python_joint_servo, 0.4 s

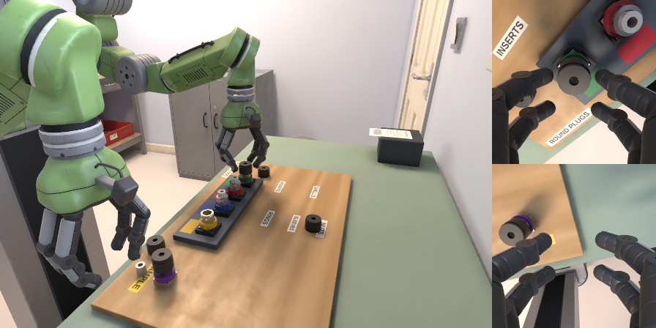R joints 12 -33 95 50 122 146 -146, 444 -272 108, 0 0 -100, -24 -97 0, 40, tips 18 -28 147, 18 28 147, -18 28 147, -18 -28 146. L joints -9 -25 87 46 52 -138 104, 473 135 78, 0 0 -100, -74 -67 0, 38, tips 19 27 147, 18 -27 147, -18 -27 147, -18 26 146. Torso joints 733. Base. Camera 729 -501 374, -33 85 -40, 94 35 -2
right.servo_j([0.203, -0.581, 1.654, 0.880, 2.121, 2.547, -2.556])
right.gripper.move(0.040)
right.move_thumb(0.018, -0.028, 0.147)
right.move_index(0.018, 0.028, 0.147)
right.move_middle(-0.018, 0.028, 0.147)
right.move_ring(-0.018, -0.028, 0.146)
left.servo_j([-0.157, -0.437, 1.524, 0.799, 0.916, -2.408, 1.806])
left.gripper.move(0.038)
left.move_thumb(0.019, 0.027, 0.147)
left.move_index(0.018, -0.027, 0.147)
left.move_middle(-0.018, -0.027, 0.147)
left.move_ring(-0.018, 0.026, 0.146)
torso.move(0.733)
base.move(0.000, 0.000, 0.000)

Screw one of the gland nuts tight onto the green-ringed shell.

right.servo_j([0.203, -0.580, 1.649, 0.883, 2.123, 2.544, -2.554])
right.move_ring(-0.018, -0.028, 0.147)
left.servo_j([-0.192, -0.457, 1.534, 0.804, 0.913, -2.405, 2.628])
left.move_middle(-0.018, -0.026, 0.147)
torso.move(0.734)
